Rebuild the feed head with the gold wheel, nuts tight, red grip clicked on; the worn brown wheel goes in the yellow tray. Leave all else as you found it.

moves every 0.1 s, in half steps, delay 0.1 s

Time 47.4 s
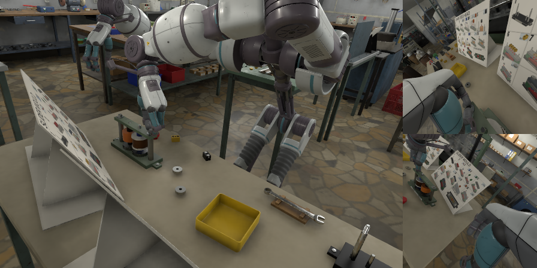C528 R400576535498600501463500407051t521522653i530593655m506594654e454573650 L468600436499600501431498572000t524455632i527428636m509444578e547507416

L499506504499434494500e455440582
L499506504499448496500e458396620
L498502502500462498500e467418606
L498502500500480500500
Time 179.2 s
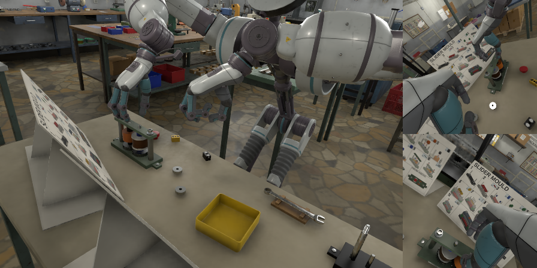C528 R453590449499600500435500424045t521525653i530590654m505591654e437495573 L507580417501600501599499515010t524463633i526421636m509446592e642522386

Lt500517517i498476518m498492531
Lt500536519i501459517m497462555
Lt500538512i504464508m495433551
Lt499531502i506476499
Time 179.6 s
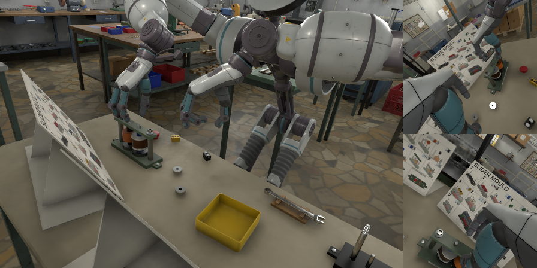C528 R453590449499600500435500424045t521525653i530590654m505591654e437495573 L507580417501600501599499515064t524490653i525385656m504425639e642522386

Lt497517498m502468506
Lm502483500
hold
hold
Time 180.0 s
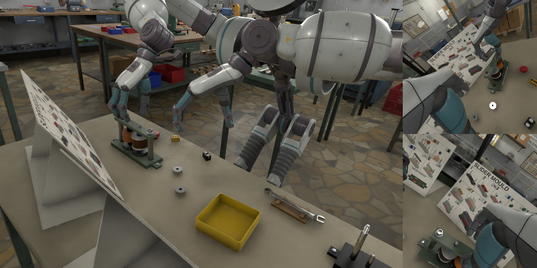C528 R453590449499600500435500424045t521525653i530590654m505591654e437495573 L507580417501600501599499515119t521513652i530371653m506374655e642522386

hold
R500506500t500502500i500498500m500497500
R500514500t500504500i500497500m501499500
R500522500t500500501i500500501
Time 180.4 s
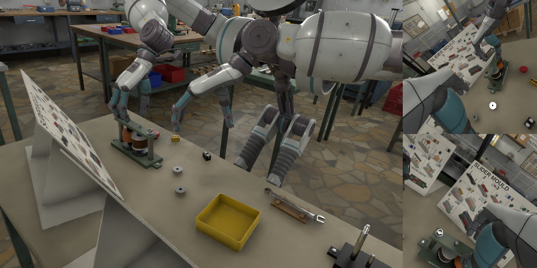C528 R453591449499600500435500424043t521526653i530589654m505590654e437495573 L507580417501600501599499515119t521513652i530370653m506370655e642522386

R498528500500502500500t500502500i500499500m500499500
R498532500t501510498i500493498m500496499e490518492
R500530500t500501500i500498500m500500501
R500524500i500502501m500500501
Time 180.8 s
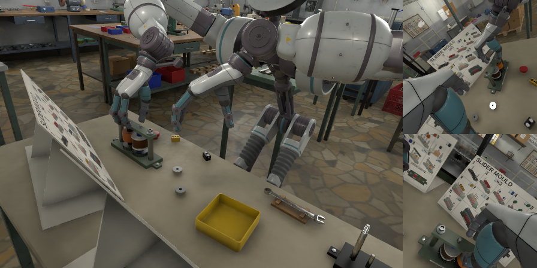C528 R452597449499600500434500425033t522532652i530585654m506587654e435497571 L507580417501600501599499515119t521513652i530370653m506370655e642522386

R500518500i500504501
R498510500
Rt500499500
R500500500
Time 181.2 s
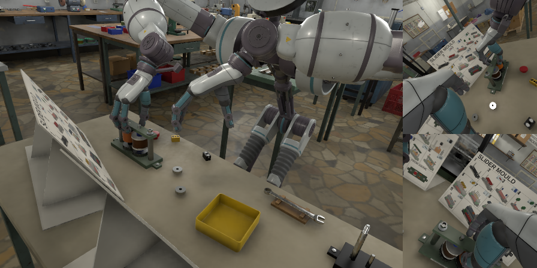C528 R452600449499600500434500425040t521528653i530588655m506588655e434499570 L507580417501600501599499515119t521513652i530370653m506370655e642522386

hold
Rt500502500i500498500m500497500
Rt500505500i500495500m500494500
Ri500495500
Rt500504500i500495500m500494500
Rt500504500i500495500m500494500
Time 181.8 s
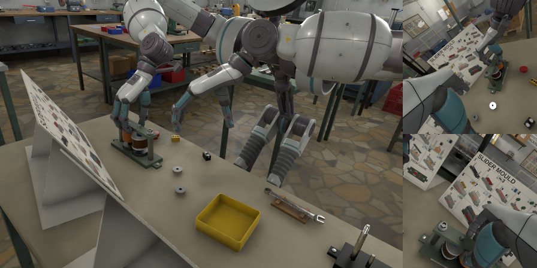C528 R452600449499600500434500425030t521532653i530584655m506583655e434499570 L507580417501600501599499515119t521513652i530370653m506370655e642522386

Ri500495500m500494500
Rt500500499i500499500m500498499
Rt501508498i500495498m500496498
Rt502518496i500490497m500494497
Rt502524493i500486495m500491496
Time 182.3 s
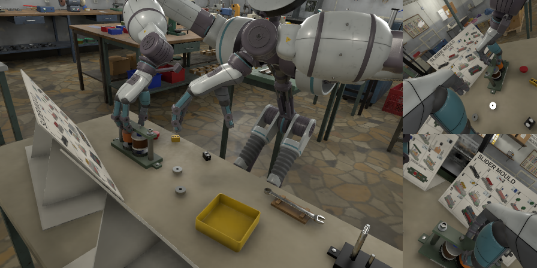C528 R452600449499600500434500425025t522535653i530580654m506580655e434499570 L507580417501600501599499515119t521513652i530370653m506370655e642522386

hold
Ri499485495m501490496
R500498500i499485496
R500494500
R500488500
R500482500
R500482500
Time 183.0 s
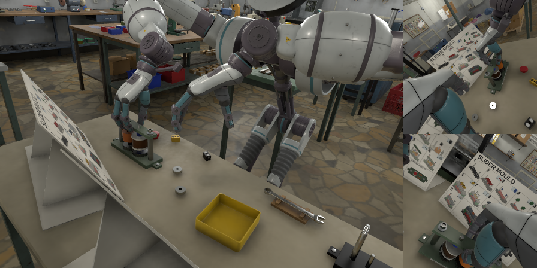C528 R452599449499600500434500425024t522535653i530580655m506580655e435499570 L507580417501600501599499515119t521513652i530370653m506370655e642522386

R500486500
hold
hold
hold
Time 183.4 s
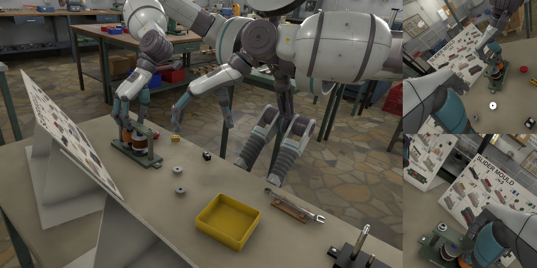C528 R452598448499600500434500425024t522535653i530579655m506580655e435498571 L507580416501600501599499515119t521513652i530370653m506370655e642522386

R500490502 Lt500499500i500506501m500502500
R500484500 Lt500496501i500509501m500505500
R500474500 Lt500492501i500511501m500509500
R499466504 Lt500490501i500510500m500510500
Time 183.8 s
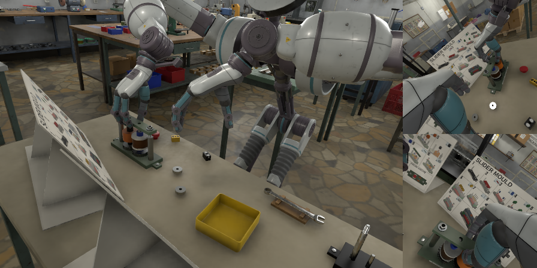C528 R452595448499600500434500425024t522535653i530579655m506580655e435497571 L507580416501600501599499515115t521511652i530378655m506373655e642522386

R494446518 Lt500489500i500510500m500511500
R488438538 Lt500490500i500510500m500511500
R477458569e501514594 Lt500490500i500505500m500511500
R468486595 Lt500494500i500504500m500505500
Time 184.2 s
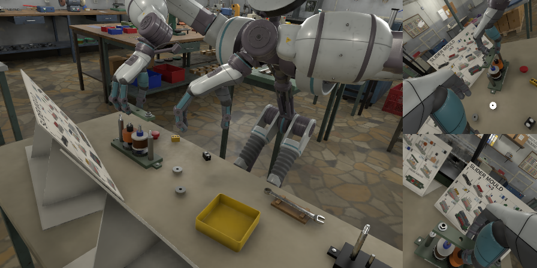C528 R450585454499600500434499425024t522535653i530579655m506580655e437494579 L507580416501600501599499515088t521497653i530391655m506387655e642522386

R461500607 Lt500495500m500505500
R460500605 Lt500498500i500502500m500501500
R462502605 Lt500494500i500505500m500503500
R464508603 Lt500500501i500501500m500501500
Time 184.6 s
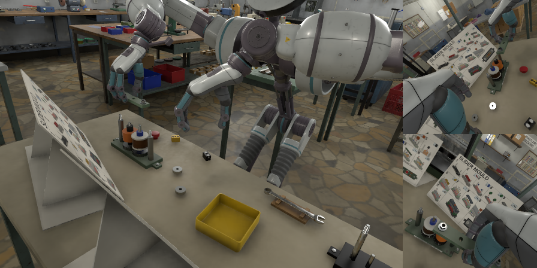C528 R442585476499600500434499425024t522535653i530579655m506580655e437505605 L507580417501600501599499515078t521492653i530394655m506393655e642522386

R465526590 Lt500499500i500499500
R466550575e512600581 Lt500501500
R471570552
R475582532 L498500498
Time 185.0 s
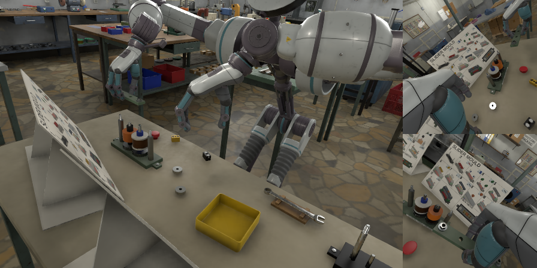C528 R433595496499600500434499425024t522535653i530579655m506580655e441529631 L507580417501600501599499515076t521490653i530394655m506394655e643522386

R482578519 L490500502500496500500
R487570513 L478504511500492500500
R490552510 L454506525500484500500
R492532508 L432508534498476500500e407466499
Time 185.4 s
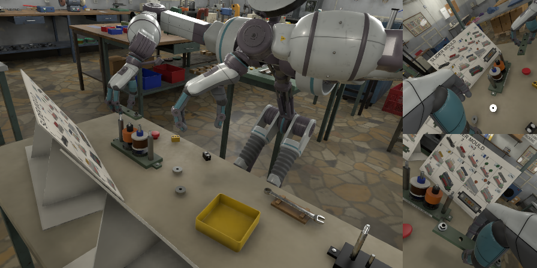C528 R430609499499600501434500425024t522535653i530579655m506580655e441535633 L504580418501600501598499519076t521490653i530394655m506394655e639521385

R495512505 L415510542498468500500e386456503
L406510546498466500500e369462509
Rt502523493m500491497 L404512548498464502500e358470518
L405512550498466502500e360472526
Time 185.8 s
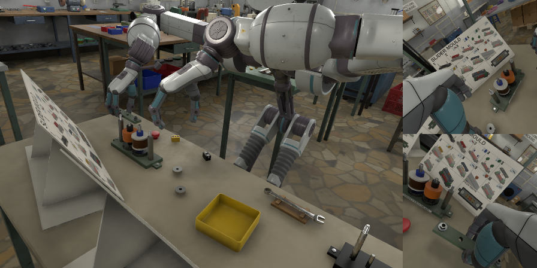C528 R429612500499600501434500425024t522535653i530579655m506580655e441537634 L485582427501600501591499541076t521490653i530394655m506394655e616514386

L407516552498470502500e363482531
R500498500 L410522553498474500500e367490536
L420528553498482500500e385496536
L435530548498490502500e407502533
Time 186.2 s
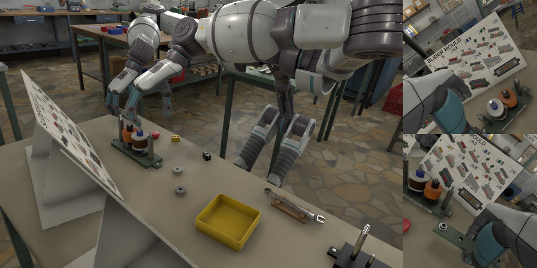C528 R429612499499600501434500425024t522535653i530579655m506580655e441536633 L464587439501600500580499560076t521490653i530394655m506394655e581510394

L457524536
L476514522500498502500
L490506510
hold
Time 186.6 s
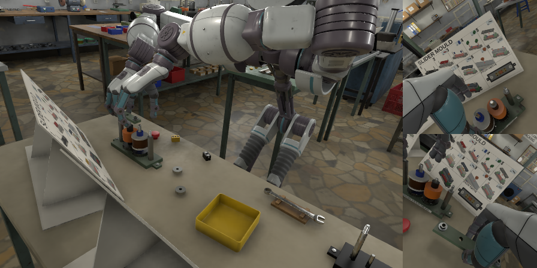C528 R429612499499600501434500425024t522535653i530579655m506580655e441536633 L457591444500600500578500562076t521490653i530394655m506394655e572511397

hold
hold
L502510500t500497500i500504500m500504500
L502520500t500496500i500505500m500505500
L500532500t500496500
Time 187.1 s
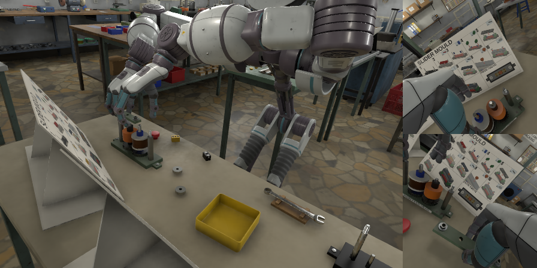C528 R429612499499600501434500425024t522535653i530579655m506580655e441536634 L457591444500600500578500562075t521490653i530395655m506394655e572512397

L500540500m500501500
L500544500t500494500i500504500m500502500e489520498
L500544500t500499500i500501500m500501500e490514500
L502544500i500499500
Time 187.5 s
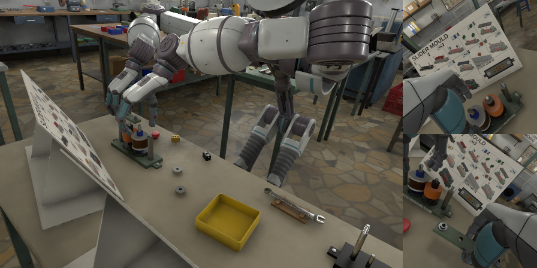C528 R429612499499600501434500425024t522535653i530579655m506580655e441536634 L457601444500600500578500562064t522484653i530400655m506399655e570517396

L502540500i500498500
L502534500
L500526500
L500514500
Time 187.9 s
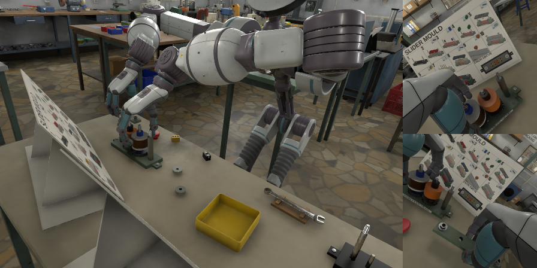C528 R429612499499600501434500425024t522535653i530579655m506580655e441537634 L457609444500600500578500562066t521485653i530399655m506399655e568521396

hold
hold
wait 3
L500498500
hold
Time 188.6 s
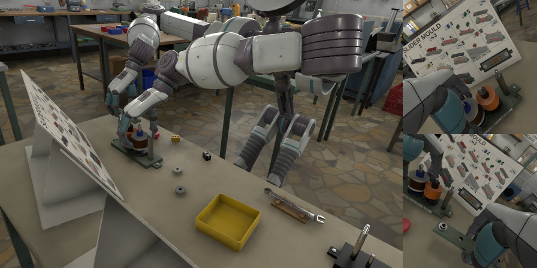C528 R429612499499600501434500425024t522535653i530579655m506580655e441537634 L457610444500600500578500562066t521485653i530399655m506399655e568522396

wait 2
Lt500497500i500504500m500504500
Lt500495500i500505500m500505500
Li500505500m500505500
Lt500496500i500505500m500505500
